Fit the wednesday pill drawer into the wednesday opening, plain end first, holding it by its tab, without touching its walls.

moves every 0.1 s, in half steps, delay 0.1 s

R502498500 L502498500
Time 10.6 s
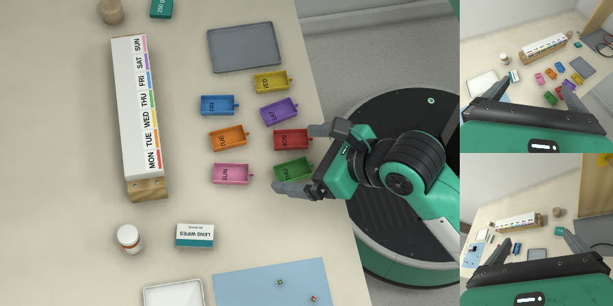C564 R477742499434562458469529591110e551762588 L515747372432564536551506586110e616759304

L504502511500498498500
L507508529499494496500
L509514549501490494500
L511520563500486490488
R502498502 L511526577500484488500
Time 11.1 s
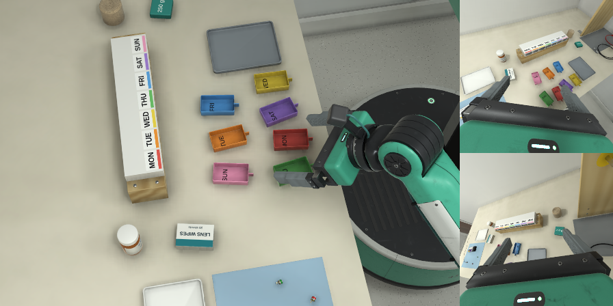C564 R477742499434562458469529591110e550762588 L516750379433566533546504589100e611762306

L513530587500482486487
L514534591502482486500
L512536591500480486488
L514540591500480486500e402528578
L518540592500480486488e405498559
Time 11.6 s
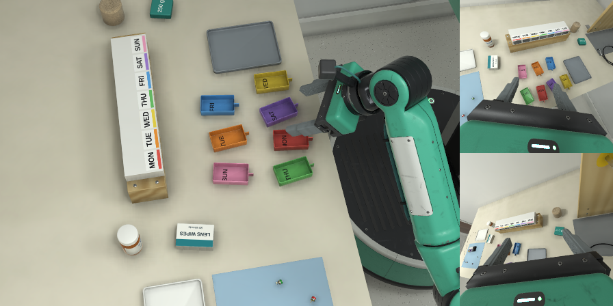C564 R477742499434562458469529591110e550761588 L519759402437575521530499595073e586773322

L520542590500478486500e405478547
L517546586500478488488e407470551
L515550585500480488500e414470556
L516554582500480488487e419468561
L516558578498478488500e424468566
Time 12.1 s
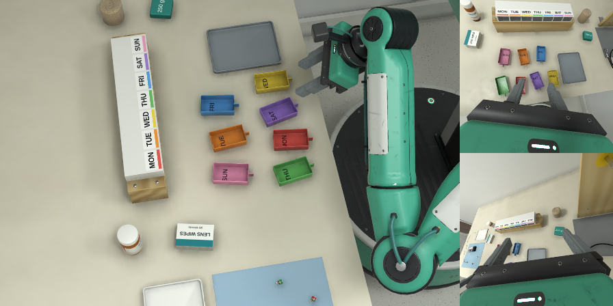C564 R477742499434562458469529591110e550762588 L522771426443582508511497599039e561769337

L515562575498478488488e431470569
L514568569498478490500e438470566
L513574561500478490500e448468562
L511572551501482492500e456468550
L509566537499488494500e466470538
